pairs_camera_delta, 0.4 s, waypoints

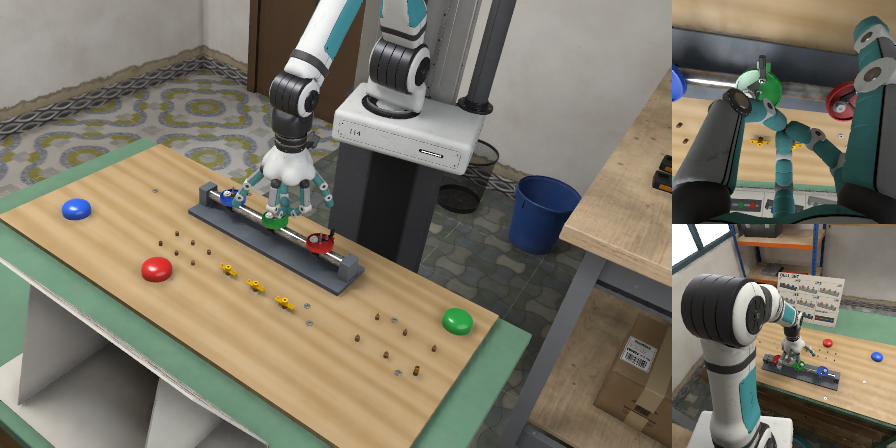R -101 -25 1208, -11 81 58, 17 59 -79, 4, tips 0 -10 132, 94 -30 143, 6 8 133, -6 8 132, -94 -30 143. Base. Camera 812, 12 -80 -58

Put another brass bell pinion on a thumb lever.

position x=-21 y=-18 z=+21 rotation rx=+0.4 ry=-0.2 rz=+0.3 grip=-4 thumb thumb_x=+0 thumb_y=+3 thumb_z=-3 index index_x=+0 index_y=+0 index_z=+0 middle middle_x=-3 middle_y=-2 middle_z=-3 ring ring_x=+2 ring_y=-3 ring_z=-2 little little_x=+0 little_y=+0 little_z=+0 | base forward=+0 left=+0 turn_left=+0.0
